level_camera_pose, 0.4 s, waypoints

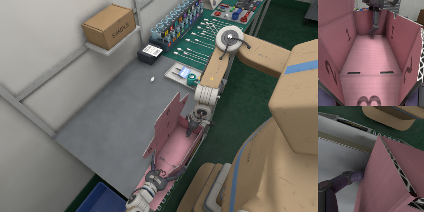R 87 834 438, -20 98 7, -30 1 -95, 7, tips 0 -20 131, 0 4 129. L -11 827 279, 50 34 80, 84 1 -54, 126, tips 0 71 146, 0 -76 146. Base. Camera 1644, -6 81 58, 100 7 0
R522708359480598507470501405007t500500500i500500500 L497707320550534580584501446126t500500500i500500500 B500500500

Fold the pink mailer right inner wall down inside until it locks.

R522709359480598507470501405000t500505497i500497498 L498707320550534579584501446126t500502500
